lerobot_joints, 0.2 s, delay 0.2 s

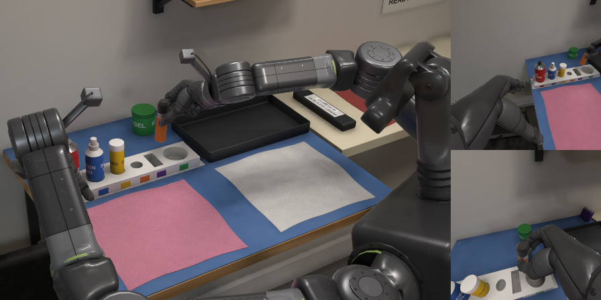R joints 117 24 -95 86 51 -73 130, 720 -62 116, 47 44 -77, 68 -73 0, 17, tips 16 31 124, 24 64 125, 6 63 125, -10 42 57, -22 41 51. L joints 117 61 -75 84 103 -72 28, 601 295 191, -6 -45 -89, -99 12 0, 96, tips 15 12 123, 21 -106 124, 4 -106 125, -13 -107 122, -28 -104 102. Torso joints 125. Base. Camera -199 911 880, 52 -67 -53, -77 -64 5
{"right_j1.pos": 117.5, "right_j2.pos": 23.6, "right_j3.pos": -95.3, "right_j4.pos": 85.7, "right_j5.pos": 51.2, "right_j6.pos": -73.4, "right_j7.pos": 130.1, "right_grip.pos": 18, "right_thumb_x.pos": 15.6, "right_thumb_y.pos": 31.3, "right_thumb_z.pos": 124.1, "right_index_x.pos": 23.9, "right_index_y.pos": 63.6, "right_index_z.pos": 124.8, "right_middle_x.pos": 5.9, "right_middle_y.pos": 62.8, "right_middle_z.pos": 124.9, "right_ring_x.pos": -10.3, "right_ring_y.pos": 41.8, "right_ring_z.pos": 56.7, "right_little_x.pos": -21.8, "right_little_y.pos": 41.4, "right_little_z.pos": 51.1, "left_j1.pos": 117.3, "left_j2.pos": 61.5, "left_j3.pos": -75.4, "left_j4.pos": 84.4, "left_j5.pos": 103.4, "left_j6.pos": -72.4, "left_j7.pos": 27.7, "left_grip.pos": 100, "left_thumb_x.pos": 15.1, "left_thumb_y.pos": 12.0, "left_thumb_z.pos": 123.1, "left_index_x.pos": 21.1, "left_index_y.pos": -105.7, "left_index_z.pos": 124.2, "left_middle_x.pos": 4.0, "left_middle_y.pos": -106.2, "left_middle_z.pos": 125.3, "left_ring_x.pos": -12.5, "left_ring_y.pos": -106.9, "left_ring_z.pos": 121.5, "left_little_x.pos": -28.1, "left_little_y.pos": -104.4, "left_little_z.pos": 102.2, "t1.pos": 124.5, "forward.pos": 0.0, "left.pos": 0.0, "turn_left.pos": 0.0}

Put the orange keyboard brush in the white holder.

{"right_j1.pos": 115.3, "right_j2.pos": 12.2, "right_j3.pos": -95.6, "right_j4.pos": 77.7, "right_j5.pos": 49.5, "right_j6.pos": -74.7, "right_j7.pos": 133.7, "right_grip.pos": 2, "right_thumb_x.pos": 16.7, "right_thumb_y.pos": 47.8, "right_thumb_z.pos": 119.2, "right_index_x.pos": 22.7, "right_index_y.pos": 56.7, "right_index_z.pos": 122.5, "right_middle_x.pos": 5.6, "right_middle_y.pos": 54.1, "right_middle_z.pos": 121.3, "right_ring_x.pos": -10.5, "right_ring_y.pos": 41.7, "right_ring_z.pos": 56.8, "right_little_x.pos": -21.4, "right_little_y.pos": 41.4, "right_little_z.pos": 50.9, "left_j1.pos": 117.3, "left_j2.pos": 61.4, "left_j3.pos": -75.4, "left_j4.pos": 84.6, "left_j5.pos": 103.4, "left_j6.pos": -72.4, "left_j7.pos": 27.8, "left_grip.pos": 100, "left_thumb_x.pos": 15.1, "left_thumb_y.pos": 12.0, "left_thumb_z.pos": 123.1, "left_index_x.pos": 21.1, "left_index_y.pos": -105.7, "left_index_z.pos": 124.2, "left_middle_x.pos": 4.0, "left_middle_y.pos": -106.2, "left_middle_z.pos": 125.3, "left_ring_x.pos": -12.5, "left_ring_y.pos": -106.9, "left_ring_z.pos": 121.5, "left_little_x.pos": -28.1, "left_little_y.pos": -104.4, "left_little_z.pos": 102.2, "t1.pos": 125.0, "forward.pos": 0.1, "left.pos": -0.1, "turn_left.pos": 0.0}
